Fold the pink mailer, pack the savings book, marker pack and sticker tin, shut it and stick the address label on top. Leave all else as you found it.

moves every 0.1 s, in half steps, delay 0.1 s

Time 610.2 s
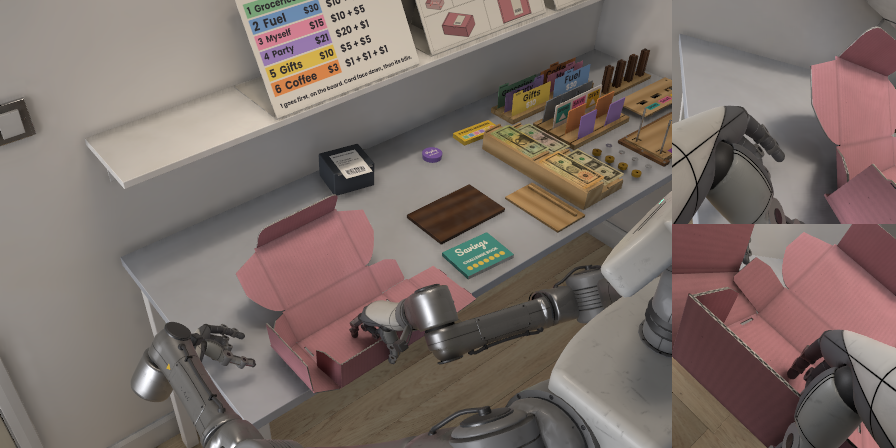C539 R510795510492600506425490566055t511505634i515605634m507547580r489544571e620757508 L444786503580553527538488408045t512492634i516407636m507453580r489456571e468743401

L571528537519500508500e531546489
L561512538510500503500
Ri506460499 L541498532492500497500
L528490525475500490500
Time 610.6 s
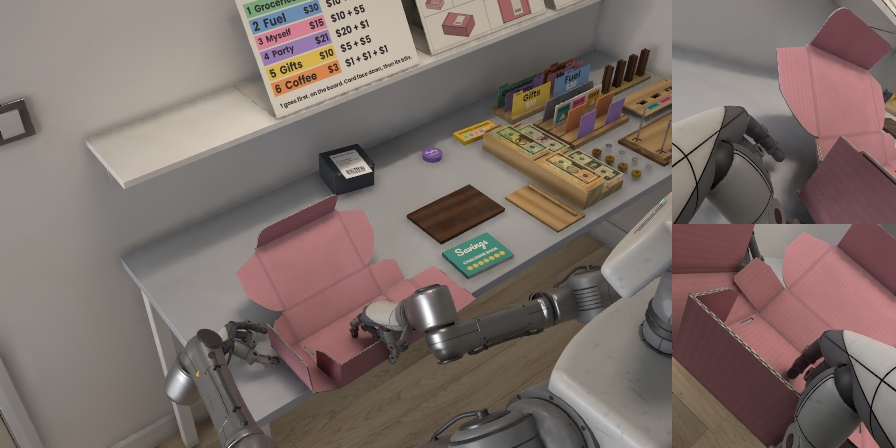C539 R510795510492600506425490566055t511505634i515605634m507547580r489544571e620757508 L458791511579554530537497407046t512492634i516407636m507453580r489456571e473749400

L524486524467500485500
L527486529467500485500
L520492522479500490500
hold
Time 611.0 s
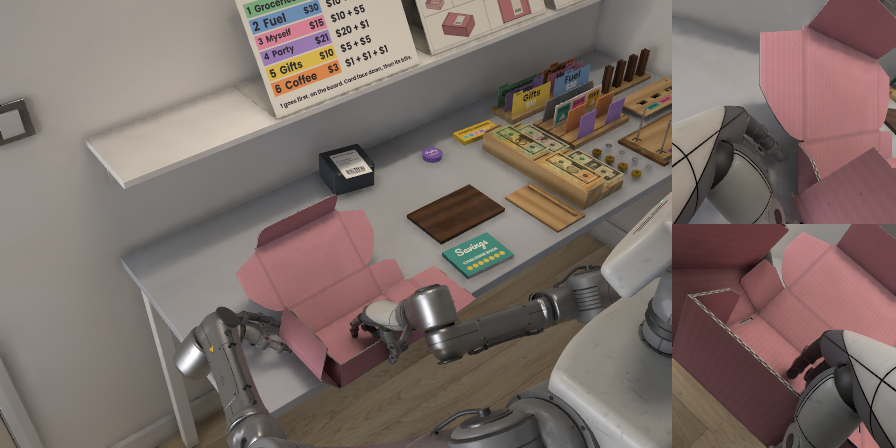C539 R510795510492600506426490566055t511505634i516605634m507547580r489544571e619757508 L462788515584551519536476410047t511493634i516407636m507453580r489456571e472744407

L502500502498500500500
Lt501497500
L504500500500502500500
L510498503500512500500t501496500
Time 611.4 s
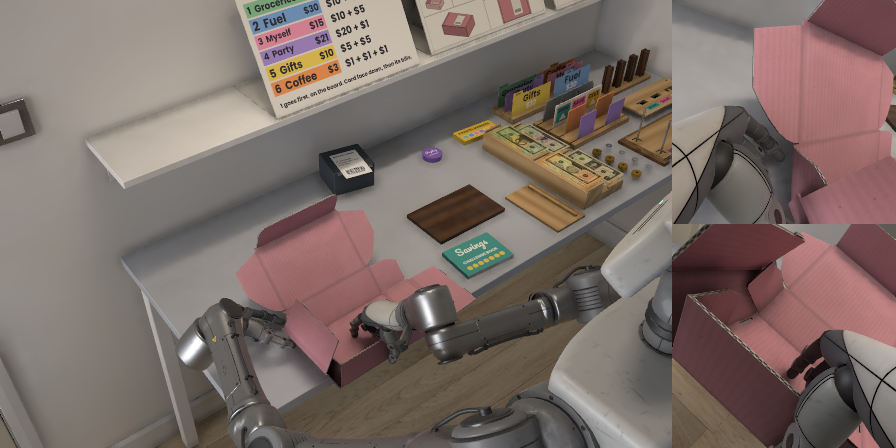C539 R510795510492600506426490566055t511505634i516605634m507547580r489544571e619757508 L463788516584551518535474410048t511494634i516407636m507453580r489456571e472743408

L514494503502522500500
L518490496512516503500
L520486484519504508500
L520484476519496510500
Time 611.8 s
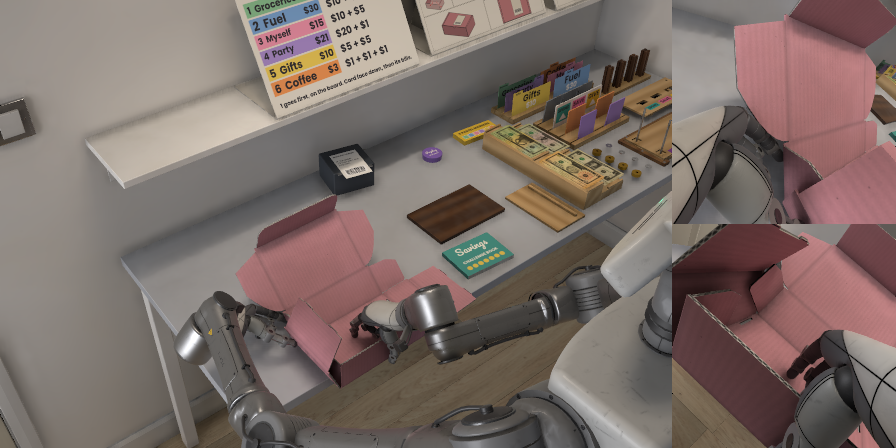C539 R510795510492600506426490566055t511505634i516605634m507547580r489544571e620757508 L465787515585552512526479406044t512490634i516407636m507453580r489456571e472744407

L522484476514490505500
L524488480508488501500t500501500
L526490482504488500500
L523494486502490500500
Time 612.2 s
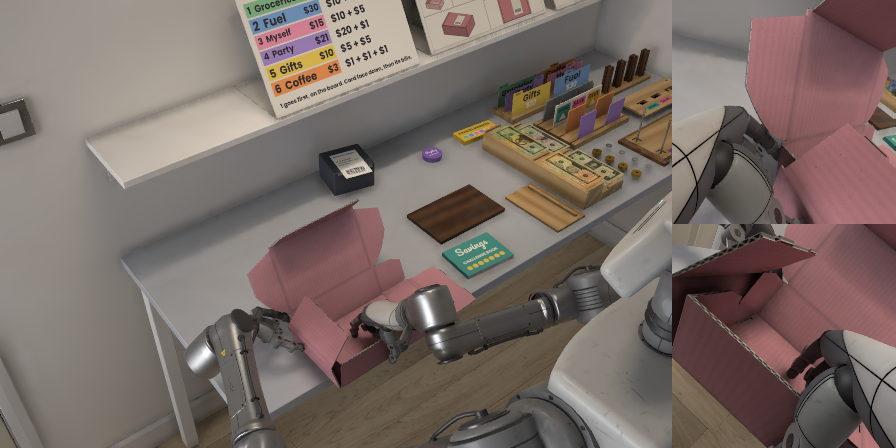C539 R510795510492600506426490566055t511505634i516605634m507547580r489544571e620757508 L469784510581554522533489406045t512490634i516405635m507453580r489456571e472751394

L523498488500492498500t500501500i500502500e503510470
L517500494t500501500e501504484
L508500499t500501500i501503500
Lt500501500i501503500
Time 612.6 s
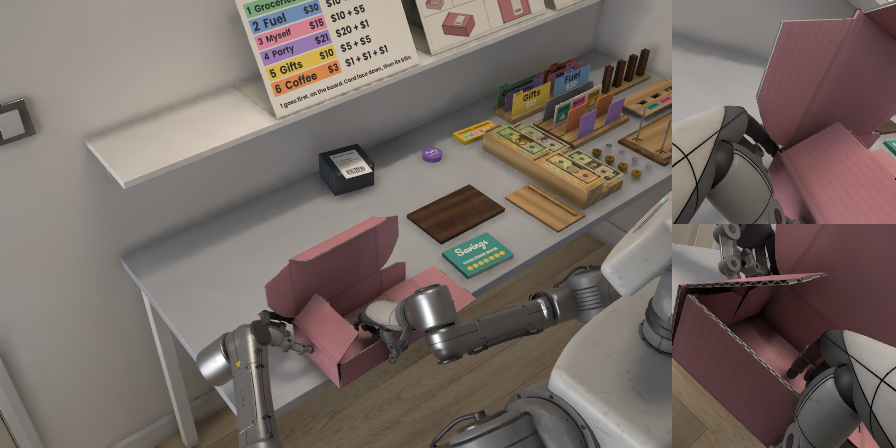C539 R510795510492600506426490566055t511505634i516605634m507547580r489544571e620757508 L473783508580554526537489408046t512491634i516405635m507453580r489456571e473752389

Lt500501500i501504500
Lt500501500
hold
hold
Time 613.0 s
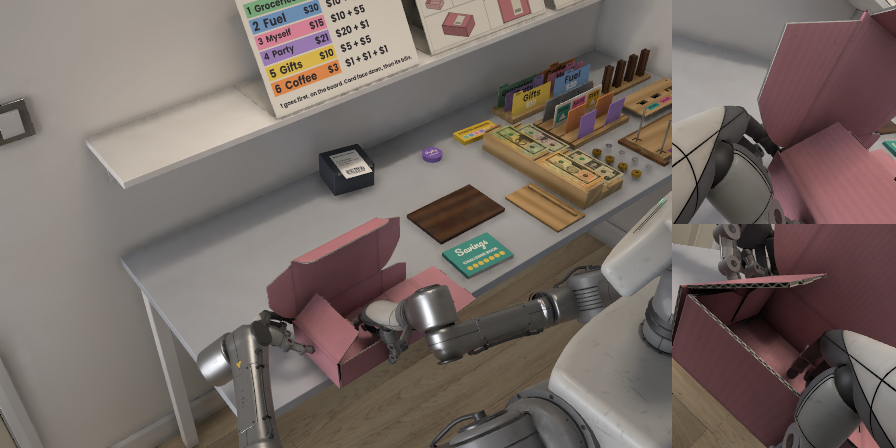C539 R510795510492600506426490566055t511505634i516605634m507547580r489544571e620757508 L473783508580554526537489408046t512492634i516406635m507453580r489456571e473752389

hold
L500498502489500489500
L495496506480500478500i501504501
L493496507476500474500
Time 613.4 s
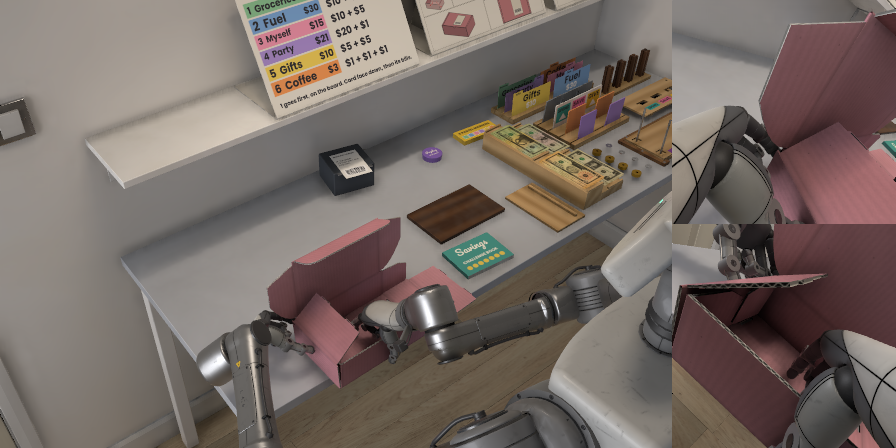C539 R510795510492600506426490566055t511505634i516605634m507547580r489544571e620757508 L473782508583551523536483409047t512493634i516406635m507453580r489456571e472750392

L493496505477498472500
L496494504477496472500t500499501
L498494504479492470500
L498496504481490470500t500496501
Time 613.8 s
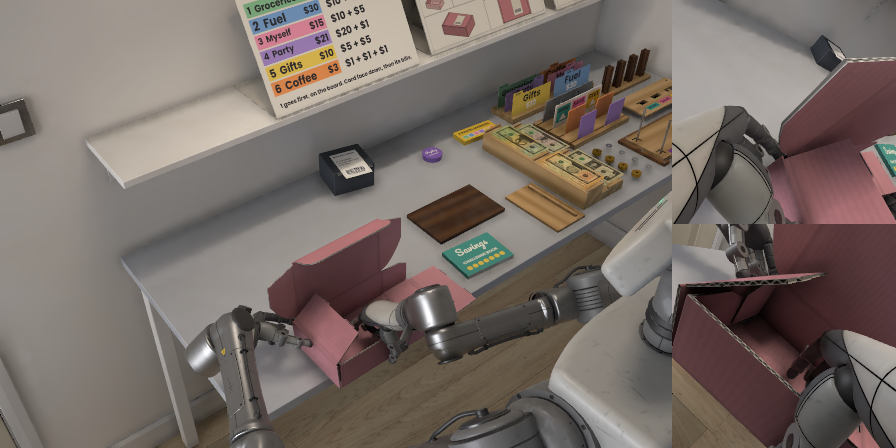C539 R510795510492600506426490566055t511505634i516605634m507547580r489544571e620757508 L472781509592536518532461414047t511493634i517407636m507453580r489456571e471747398

L497496506480490472500t501492500i500507500m500500498r500500498
L498496504480490472500t500492500m500500497
L500496504480488472500t500495499r500500497
L502496502480482478500t499497499i500507499m500500498
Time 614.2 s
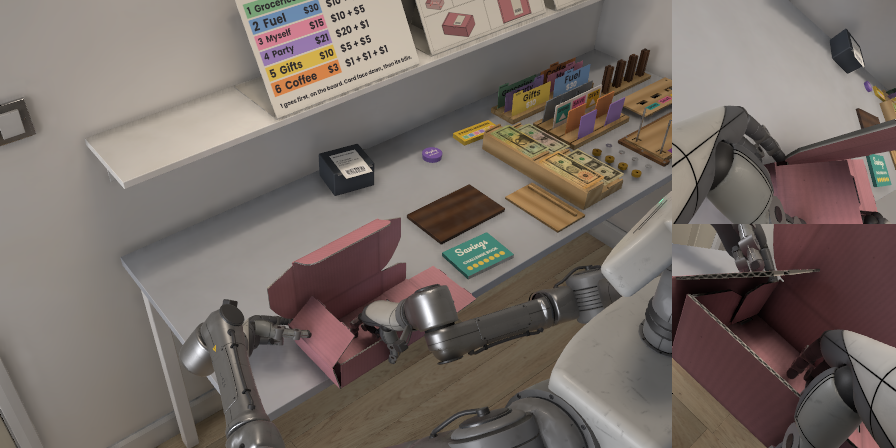C539 R510795510492600506426490566055t511505634i516605634m507547580r489544571e620757508 L471779510596518522528442423040t512487635i517409636m507453578r489456569e471746401

L504494502479478484500t499497499m500500498
L506494503479474488500t499496500i500507500m500500498r500499498
L508494503481472490500t500494500i500507500m500500497r500499498
L510496503484472499500t500495500i500508500m500500497r500499497
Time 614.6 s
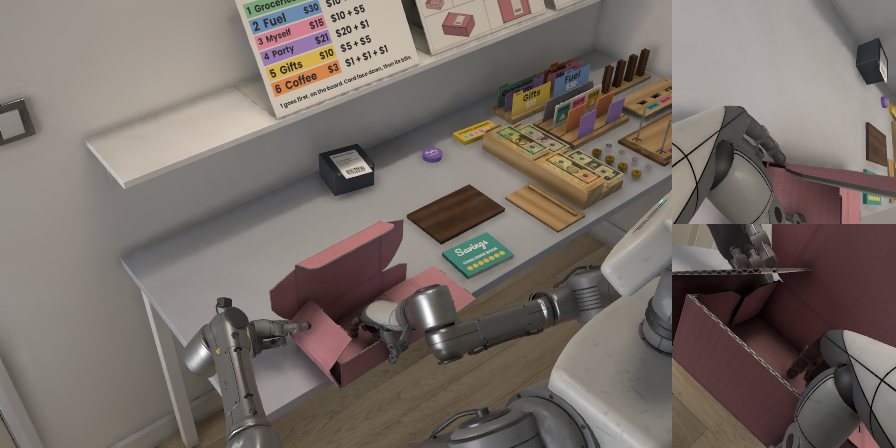C539 R510795510492600506426490566055t511505634i516605634m507547580r489544571e620757508 L472778512593511535532428438035t513484634i517412636m507453576r489456567e470747395

L512498501487474507500t500498500i500506500m500500497r500499497
L516498501492476517500t499501500i500504500r500500498e493504463
L520498502496478526500t499503500i500502500m500499500r500501500
L520500502499482530500t499503500i499501500m500500502r500501502
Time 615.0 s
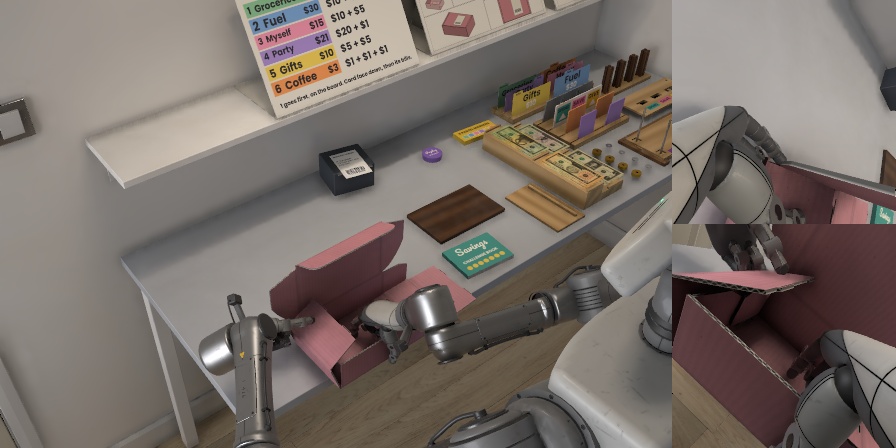C539 R510795510492600506426490566055t511505634i516605634m507547580r489544571e620757508 L473778512583522551548427451032t513482634i517414636m507453572r489455564e469748387

L520502500501488532500i499500500m500500503r500501503
L518504500505496533500t499502500m500501503r500500503
L516508499507502535500m500500503
L514510499509508535500r500500502
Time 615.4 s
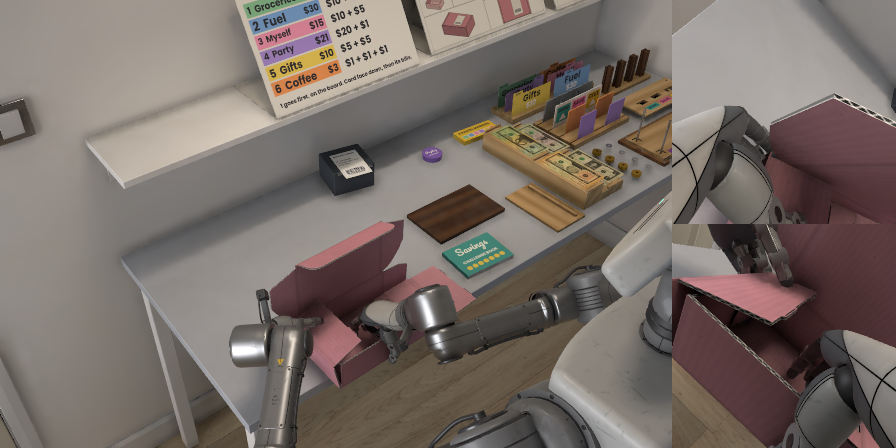C539 R510795510492600506426490566055t511505634i516605634m507547580r489544571e620757508 L476779512571541557569444454036t513485634i517412636m507453575r489456567e471751384

L510512497509510533500m500500502
L508516497509512533500m500500502r500500502
Rt501506500 L508520497507514535500
L509530493505514537500m500500502
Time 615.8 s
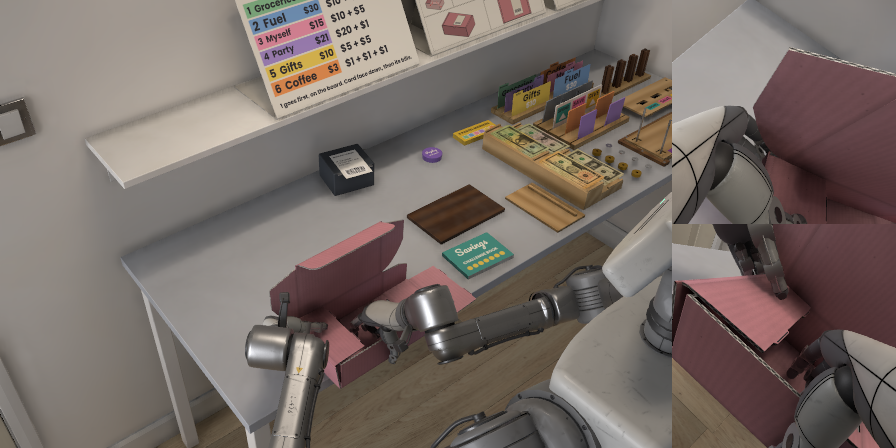C539 R510795510493600506426490566055t511506634i516605634m507547580r489544571e619757508 L477780512565554554576464445037t513486634i516412636m507453577r489456569e472753382

L506524497505512535500i500501500
Ri504460498 L506522497502508524500t500501500
hold
hold
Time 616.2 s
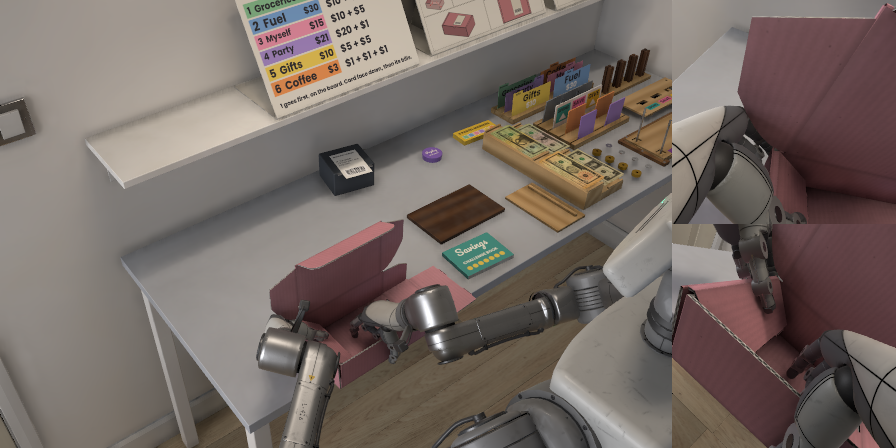C539 R510795510492600506426490566055t511506634i516605634m507547580r489544571e619757508 L477783512558563552577478441036t513485634i516411636m507453579r489456570e473754382

hold
R509528495
R509518495
R505510492483494484500
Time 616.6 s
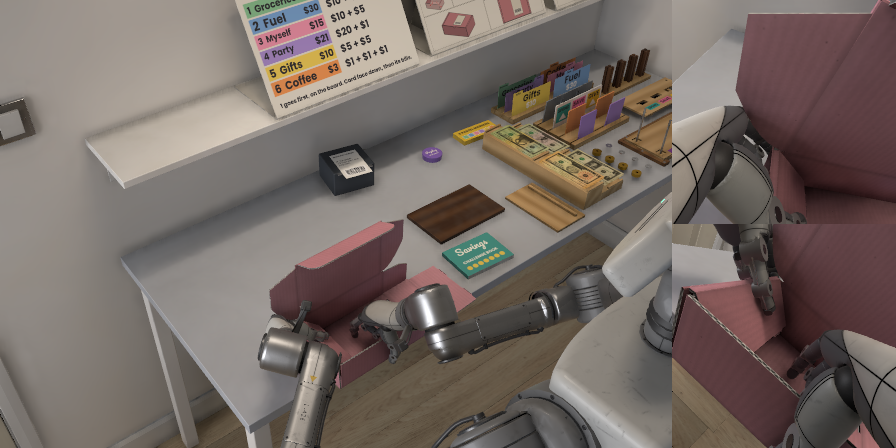C539 R510794509494600505425492566051t511505634i517598635m507547580r489544571e619756508 L477783512558563552577477441037t513485634i516411636m507453579r489456570e473754382

R503506488479488484500
R501510484475480486500
R500512480471474487500i502484498
R498510478469472491500i501496501
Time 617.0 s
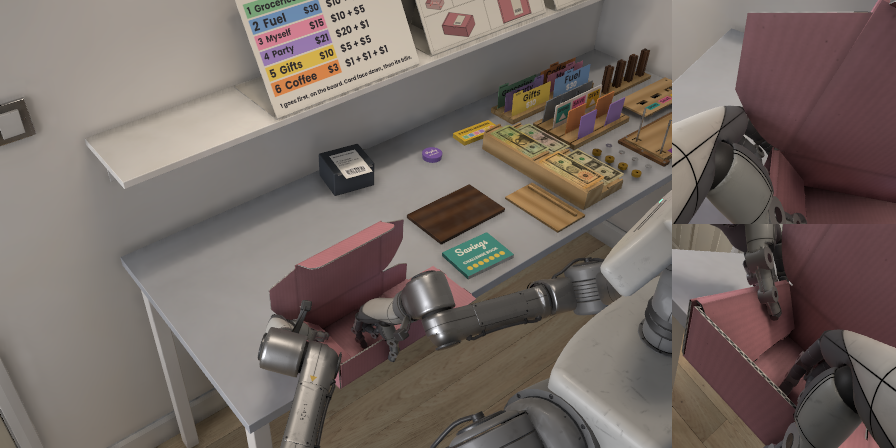C539 R510793506499599489416505555031t512510634i520567632m507547580r489544571e619753511 L477783512558563552578477441037t513485634i516411636m507453579r489456570e473754382

R498506478470470493500i500506503
R496504478470470495500t500500501i499514504e496472526
R494504477472472495500t500499500i499520504e490470523
R494504477472472497500t500498500i499525503
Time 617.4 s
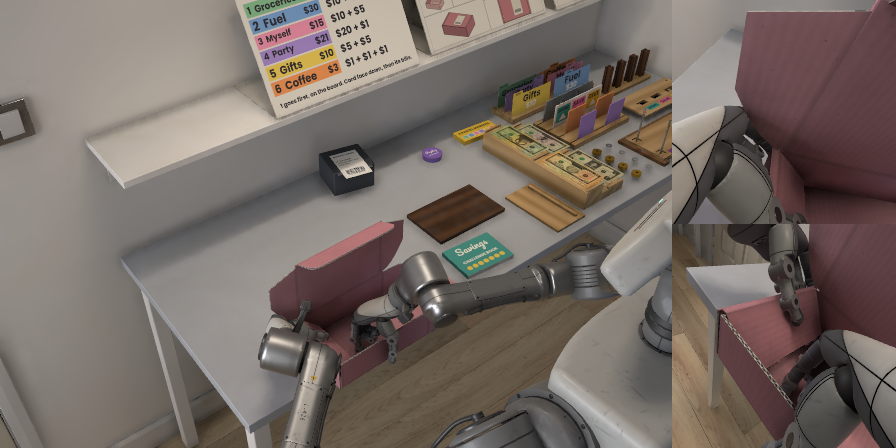C539 R509793502504596474408514538033t512510634i519570634m507547580r489544571e618747516 L477783512558563552578477441037t513485634i516411636m507453579r489456570e473754382

R494506479472474497500t500498500i499529503
R497514486482482498500t499497500i498530501
R501522490492492497500t499497500i498531499
R503526492i499533498
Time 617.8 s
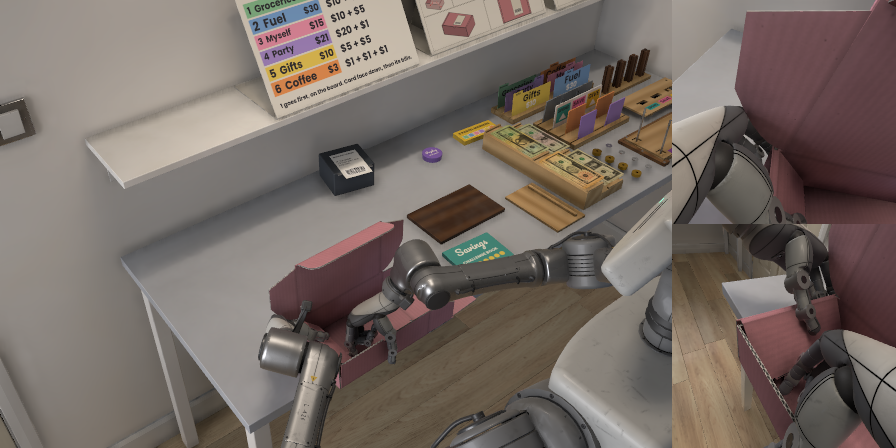C539 R508792500507593464404517524040t511507634i517579636m507547580r489544571e617744518 L477783512558563552578478441037t513485634i516411636m507453579r489456570e473754381

Rt500498500i499536497
Ri499539495
Ri499542494
Ri499544493
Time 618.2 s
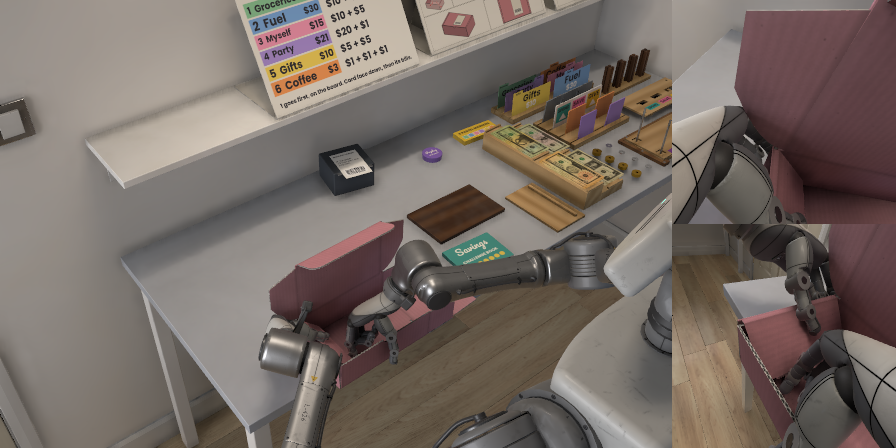C539 R508791500506593464404516524044t511505634i517583636m507547580r489544571e617745518 L477783512558563552578478441037t513485634i516410636m507453579r489456570e473754382

Ri499544492
Ri499544491
hold
R500528496i498540490
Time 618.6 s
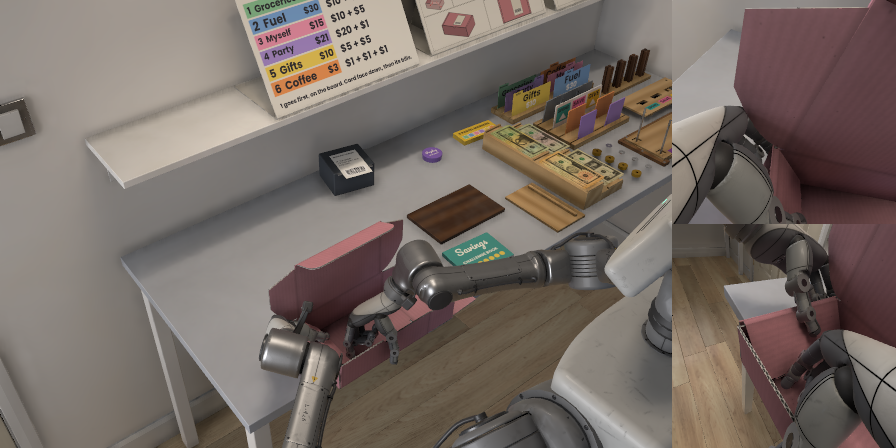C539 R508791499505593464404515524049t511505634i518593636m507547580r489544571e618745518 L477783512558563552578478441037t513485634i516410636m507453579r489456570e473754382

R500526496
Ri496535490
hold
Rt500500499i496525492
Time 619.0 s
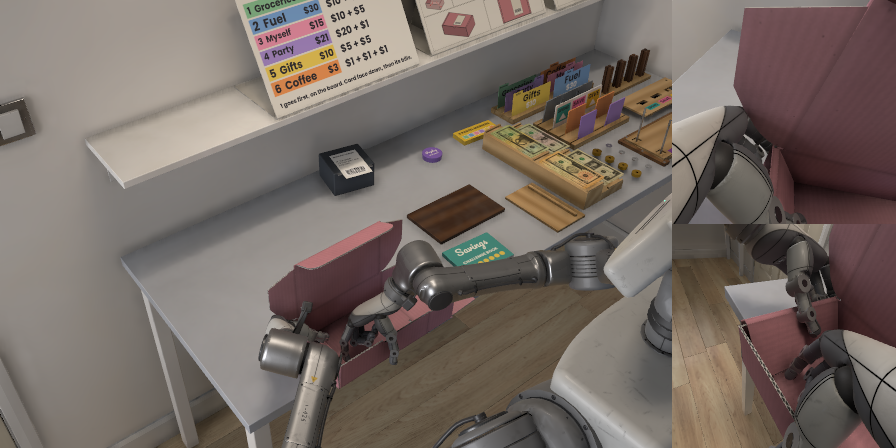C539 R508791499505593464404515524054t511505634i518602634m507547580r489544571e618745518 L477783512558563552578478441038t513485634i516409636m507453579r489456570e473754382

Ri495524492
Ri495523493
Ri495522494
Ri495521494 L500504498500502500500
Ri495520495 L498500498501500492500
Rt500501501i495519495 L494494497500496480500
Ri495518495 L490490497499496472500
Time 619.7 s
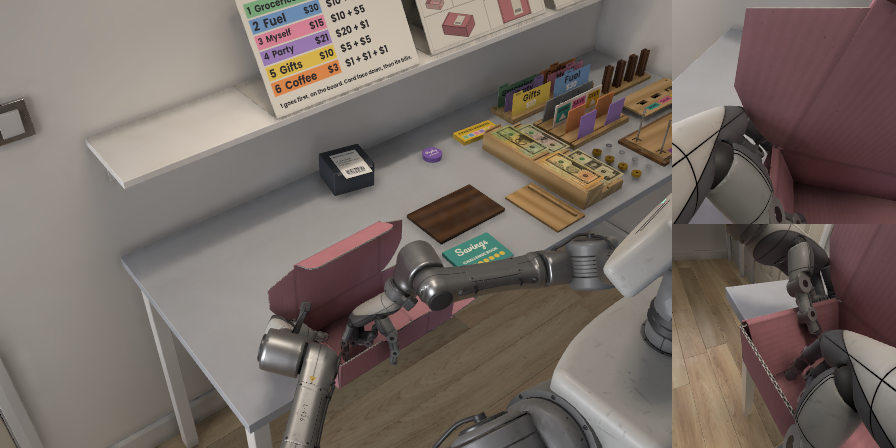C539 R508791499505593464404514523053t511505633i517601635m507547580r489544571e618745518 L477783512560560553577475441038t513486634i516409636m507453579r489456570e472754381

Ri495517495 L490488499497500470500t499504500i500500499m500500502r500501502
Ri495515495 L490490501495504469500t499506500i500498499e471466507
Ri495514495 L488492501495506469500e471462511
L486494499495506469500i500499500
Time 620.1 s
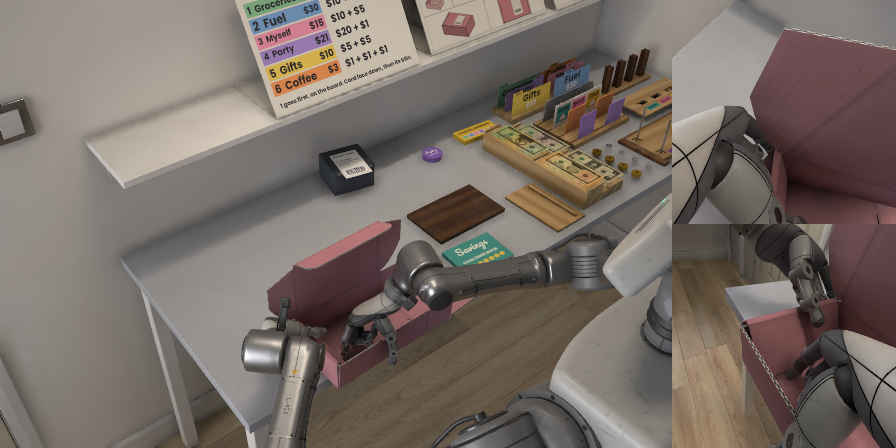C539 R508791499504593464404514523053t511506634i516602635m507547580r489544571e618745518 L476781512572547551569457442044t512490634i516406635m507453580r489457571e468748383

Rt500499500i495512496 L488496499493506469500
Ri495511497 L492496501494506477500
Ri495510498
R504526498i495509498
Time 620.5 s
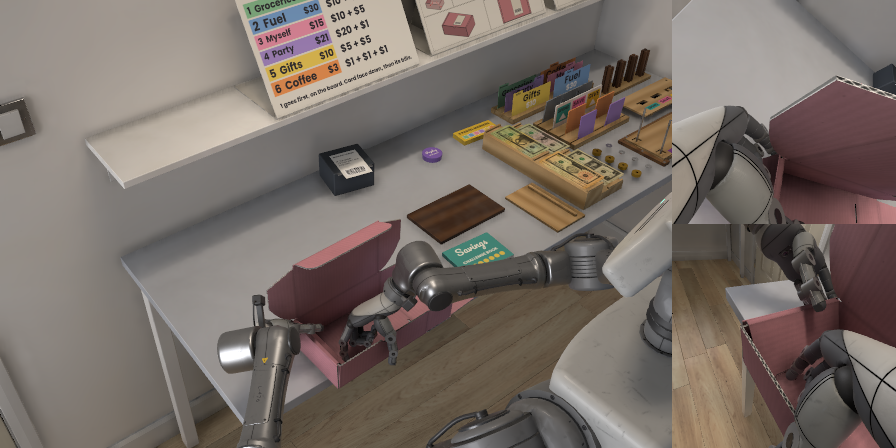C539 R507791499505593464404514523053t511505634i516602634m507547580r489544571e618745518 L474779511582534546557442442046t512492634i516406635m507453581r489457572e465744385

Ri495508498
Ri495507498
Ri495506499 L494502499502510496500
L486504499505524490500
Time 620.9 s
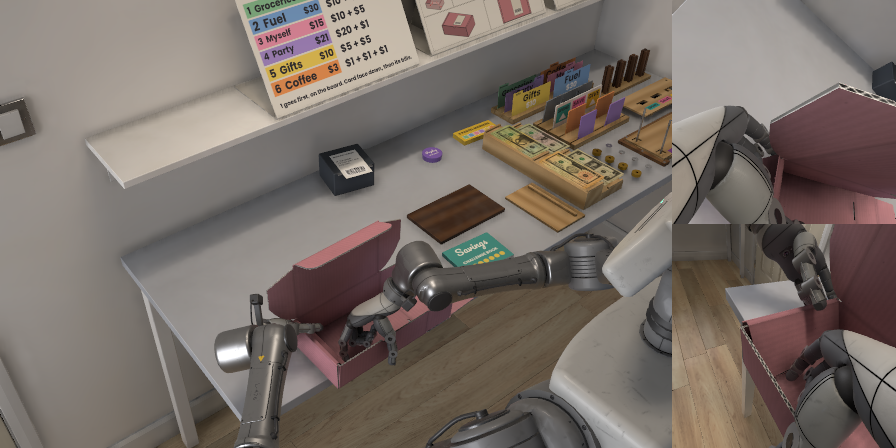C539 R507791499504593464404514523053t511505634i516601634m507547580r489544571e618745518 L474779511583533544555442440046t512492634i516406635m507453581r489457572e465744386

Ri496505500 L482504498507532487500i500501500
Ri496504500 L484502499509534487500
R508528499 L490502497512532499500
Ri496504499 L494502497517528514500
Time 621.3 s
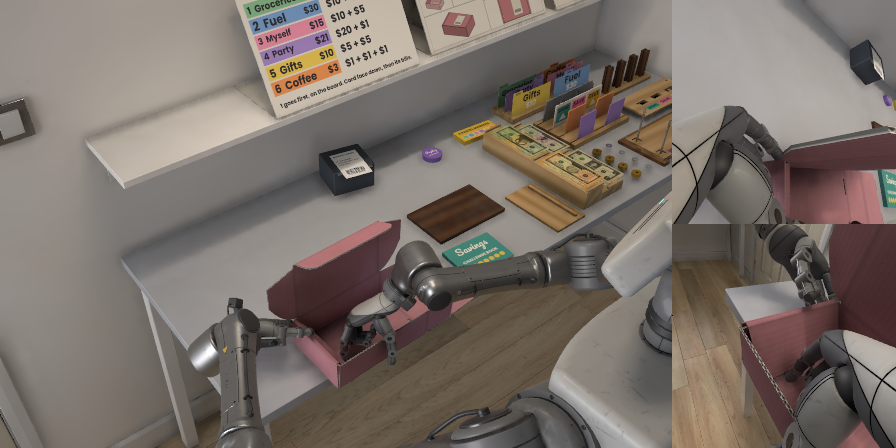C539 R507791499504593464404513523052t511505634i516599636m507547580r489544571e618745518 L471779510593525526536444425046t512492634i516406635m507453581r489457572e466741395

Ri496504499 L498504498518524524500
R508528497i496503499 L498506498518520528500
Ri496502499 L498506498520520528500
Ri497501499 L498506498520520526500t500501500i500499500
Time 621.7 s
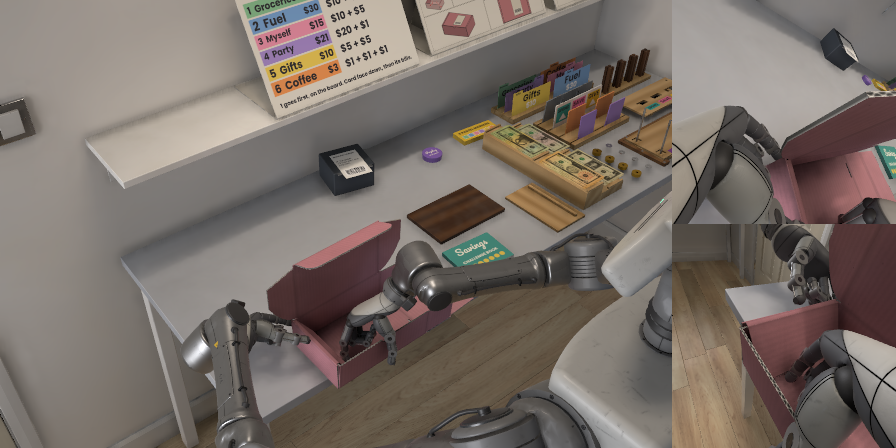C539 R507791499504593464404513523053t511505634i516600635m507547580r489544571e618745518 L471781509590541514530464412046t512492634i516406635m507453581r489457572e466741398

L497504494514504523500t500502500i500498500
Ri497500500 L495504487508484519500
Ri497500500 L496502482507470515500
R508526497t500501500i497499500 L496500482507466515500
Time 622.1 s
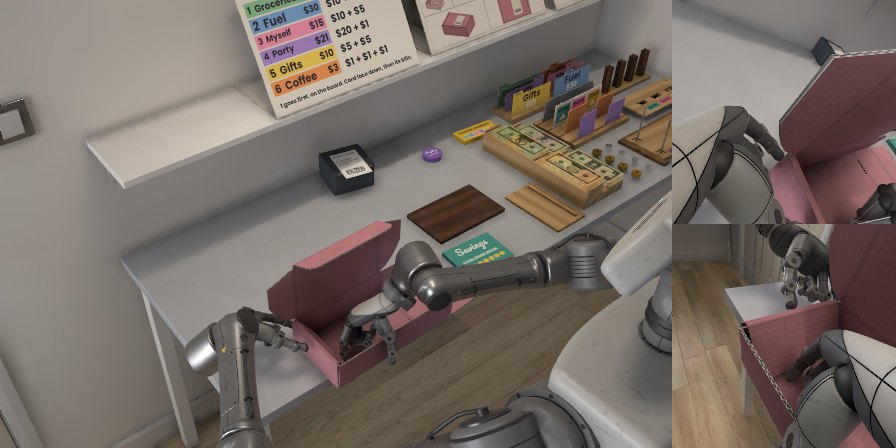C539 R507791499504593464404513523053t511505634i516600635m507547580r489544571e618745518 L469782507583551524542474413048t511493634i516405635m507453581r489457572e465744388

Ri497498500 L497502484507464515500
L497502486507464513500i500502500
Ri497497501 L501502488509470511500t501497500i500506500
L503500488509480511500t501493500i500509500
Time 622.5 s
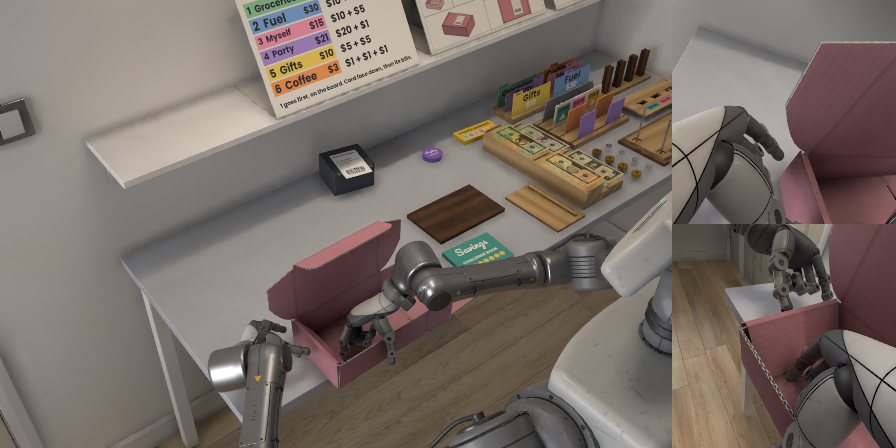C539 R507791499504593464404513523052t511506634i516599635m507547580r489544571e618745518 L468782504567557547565485426045t512492634i516408635m507453581r489457572e468750375

R510528497i497496501 L507498491509488511500t502490500i500506500
L507496493509494509500t502490500i500506500
Ri497496500 L509498495509496509500t501497500i500505500
Ri497495500 L509498493507498509500t500499500
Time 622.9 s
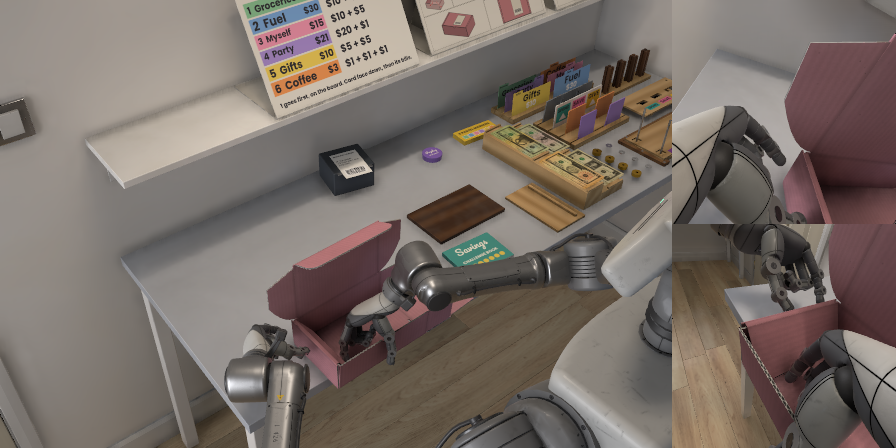C539 R507791499504593464404513524051t511506634i516599635m507547580r489544571e618745518 L469782503561559553569493428032t513483634i516415635m507453581r489457572e473755371

L509498493507498509500t500499500
Ri498494500 L509494493509498509500
L509494493511498513500t501498500
L509494495514498519500t500497500i500505500m500500499r500500499
